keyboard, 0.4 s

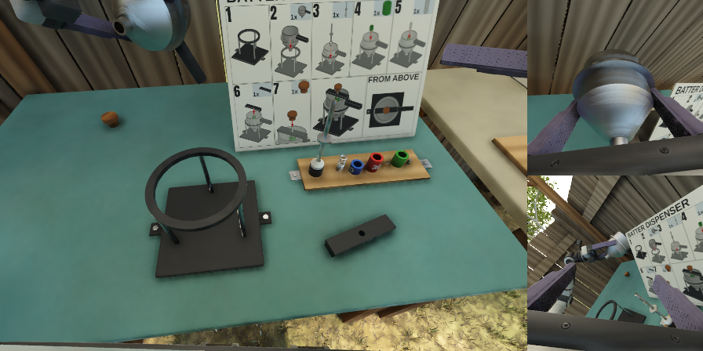R 225 97 285, -88 10 46, 33 82 47, 128. L -211 166 492, 47 52 71, 81 -57 -12, 111. Base. Camera 396, 0 79 61, 100 0 0

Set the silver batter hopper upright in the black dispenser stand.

R> a93 r5 w20 k14 q5 j1 L> d14 r2 s42 k2 e13 l9 x10
